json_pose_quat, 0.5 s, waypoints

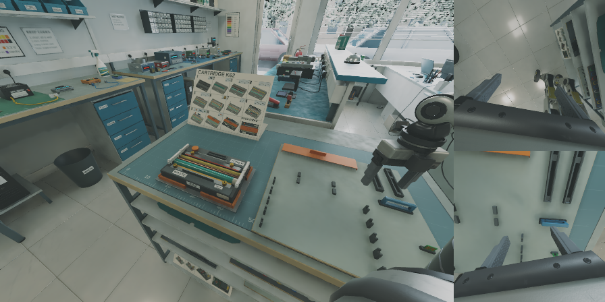R 208 -559 95, -2 2 -100, -54 -84 0, 83. L 334 390 220, 0 0 -100, 0 -100 0, 110. Base. Head -25 37. Camera 119 -37 429, 72 -34 -60, -42 -91 0
{"right": {"position": [0.208, -0.559, 0.095], "rotation": [0.004, -0.960, 0.281, 0.014], "gripper": 0.083}, "left": {"position": [0.334, 0.390, 0.220], "rotation": [0.000, -1.000, 0.000, 0.000], "gripper": 0.110}, "base": [0.000, 0.000, 0.000], "head": [-0.437, 0.644]}

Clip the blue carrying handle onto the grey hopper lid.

{"right": {"position": [0.161, -0.606, 0.076], "rotation": [-0.002, -0.906, 0.424, 0.001]}}
